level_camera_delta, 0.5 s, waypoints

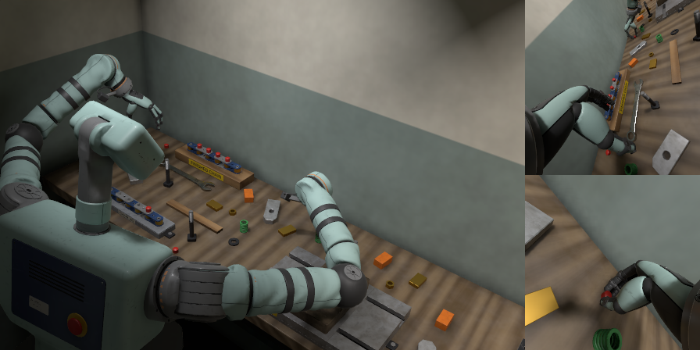R 200 928 1182, 0 100 0, 54 0 84, 9, tips 13 29 104, 18 51 105, 3 49 105. L -317 769 1418, 0 100 0, -99 0 -12, 69, tips 12 1 104, 18 -81 105, 3 -80 105. Base. Camera 942, 2 55 84, 100 -4 0

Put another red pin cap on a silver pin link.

R481443501500497500491t501506499i500495499m500498499 L500500500500500500501t500500500i500500500m500500500 B500500500
